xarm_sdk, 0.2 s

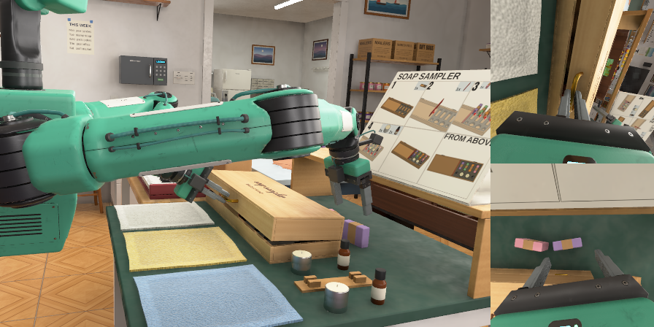R 777 -101 108, 30 5 -95, 17 -99 0, 88. L 515 115 87, 86 -1 -52, 52 0 86, 9. Base. Camera 154 -957 379, 36 92 -17, 93 -36 5
right.set_servo_cartesian([777.0, -100.9, 108.4, -179.8, -17.5, 9.5])
right.set_gripper_position(683)
left.set_servo_cartesian([514.7, 115.0, 86.8, 121.2, 0.2, 89.5])
left.set_gripper_position(67)
base.move(0.0, 0.0, 0.0)

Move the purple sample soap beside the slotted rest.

right.set_servo_cartesian([788.1, -90.2, 94.2, -179.8, -17.8, 9.4])
left.set_servo_cartesian([515.4, 114.8, 86.6, 121.1, 0.1, 89.2])
left.set_gripper_position(46)
base.move(-0.1, 0.0, 0.0)
